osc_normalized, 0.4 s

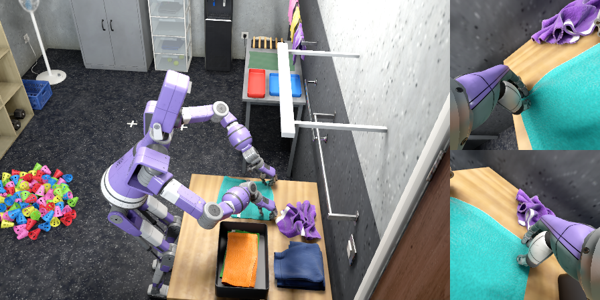R 609 -77 797, 2 0 -100, 100 -8 2, 28, tips 15 25 124, 21 68 126, 4 67 125, -12 68 121. L 627 143 796, 1 0 -100, -100 9 -1, 11, tips 16 -38 122, 21 -62 124, 4 -65 124, -12 -63 122. Base. Camera 391 -1412 2391, 0 75 -66, 100 2 2

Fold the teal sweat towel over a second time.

[-0.023, 0.005, -0.002, 0.000, 0.000, 0.000, 0.72, -0.001, 0.019, 0.001, 0.000, -0.037, 0.001, 0.000, -0.031, 0.000, 0.000, -0.025, 0.000, -0.023, 0.005, -0.004, 0.000, 0.000, 0.000, 1.00, 0.010, -0.108, -0.055, -0.002, 0.073, -0.026, 0.006, 0.050, -0.015, 0.000, 0.016, 0.000, 0.000, 0.000, 0.000]
